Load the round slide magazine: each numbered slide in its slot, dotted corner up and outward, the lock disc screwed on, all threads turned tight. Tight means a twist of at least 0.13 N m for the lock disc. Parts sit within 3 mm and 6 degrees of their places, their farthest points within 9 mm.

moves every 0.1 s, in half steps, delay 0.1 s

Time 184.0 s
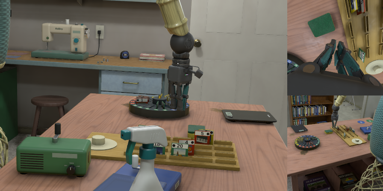C513 R537603651500600500440500420008e485440621

R531500373500448500500e504518365
R529500375500450500500e498522364
R529502375498450500500e493526373
R527504387498454500500
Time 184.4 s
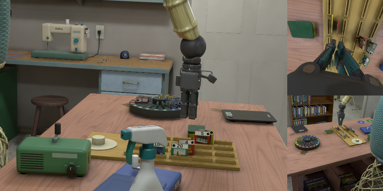C513 R544603623500600500476500403008e484445591

R522506404498460500500
R516506428500468500500
R509508455500480500500
R506508475498490498500
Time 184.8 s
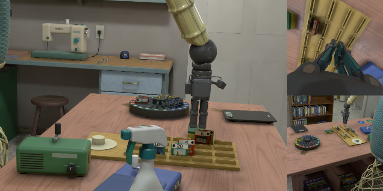C513 R549604603499600501504501400008e482451574

R503502492498496498500
hold
R498498502
hold
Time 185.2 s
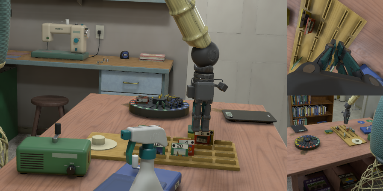C513 R549605601500600500507500400008e482451574

hold
hold
R497498506
hold
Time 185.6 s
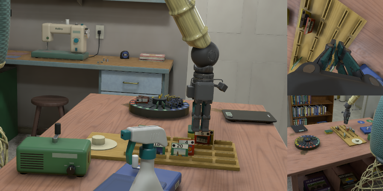C513 R549605601500600500507500400008e482451574

hold
hold
R494502501
R484504499
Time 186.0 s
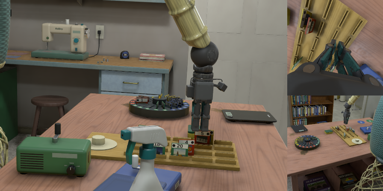C513 R549605602500600500507500400008e482451575

R476510498
R472518497
R478524498
R488526500
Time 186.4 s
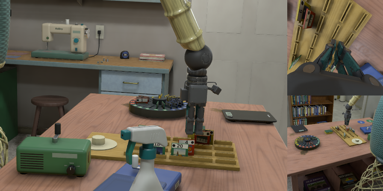C513 R544609601500600500507500400008e482451575

R494528501e509524497
R498526502e509524497
R500522500
R500516500
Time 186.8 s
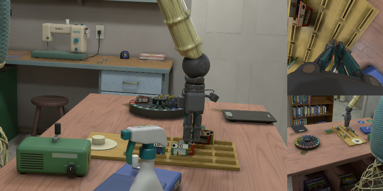C513 R543615601500600500507500400008e484455576

R500508502
R498502502500500500492
R498498500
hold
